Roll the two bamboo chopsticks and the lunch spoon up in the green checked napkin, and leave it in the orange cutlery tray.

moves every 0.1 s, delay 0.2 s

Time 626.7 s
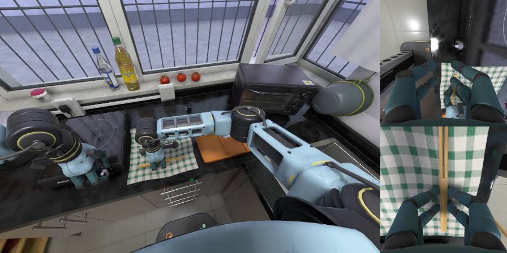C550 R469629312500600500525500403011t519486630i519514630m481514631r481486630e546568315 L429598289500600500475500597026t519521631i519479631m481479631r481521631e379533233 E486550

R502499500t500496500i500503500m500504500r500496500
R504492501t500495500i500504500m500504500r500496500
R508484502t500496501i500504501m500504501r500496501 L501500499
R518477506t500497501i500503501m500503501r500497501
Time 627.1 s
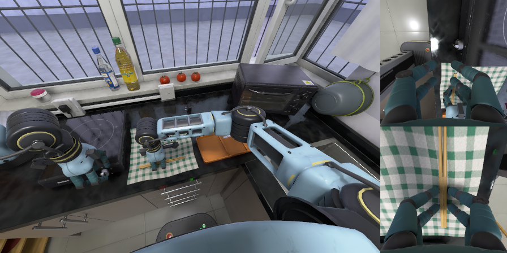C550 R470629312500600500525500403017t519483630i519517630m481517630r481483630e546568316 L429598289500600500475500597026t519521631i519479631m481479631r481521631e379533233 E486550

R530474511
R543475517
R552478520500499500500i500501500m500501500r500499500
R558481523
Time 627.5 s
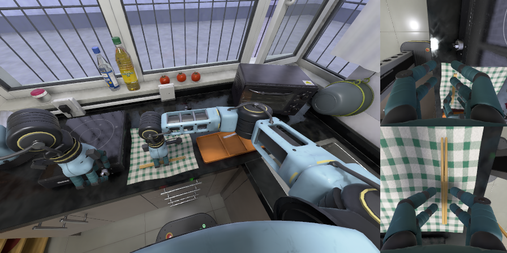C550 R476622315499600500525500403024t519479631i519520631m481520631r481480631e555564318 L429599289500600500475500597026t519521631i519479631m481479631r481521631e379533233 E486550

R561485523500498499500
R562488524
R562490524 L501499499
R563492524500499499500
